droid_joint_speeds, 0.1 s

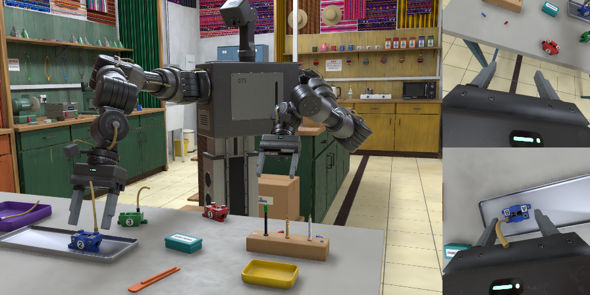R joints 103 54 -123 59 -60 -2 -38, 622 -664 57, 29 -30 -91, -71 -71 0, 74. L joints 63 -5 -60 98 -81 -59 -60, 527 -156 93, 55 -50 -66, -67 -74 0, 80. Torso joints 699. Camera 1556 -756 347, -91 39 -15, 40 92 -2

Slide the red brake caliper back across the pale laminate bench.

[0.45, 0.12, 0.10, 0.41, -0.47, -0.15, 0.12, 0.28, 0.00, 0.00, 0.00, 0.00, 0.00, 0.00, 0.00, 0.27, 0.000]
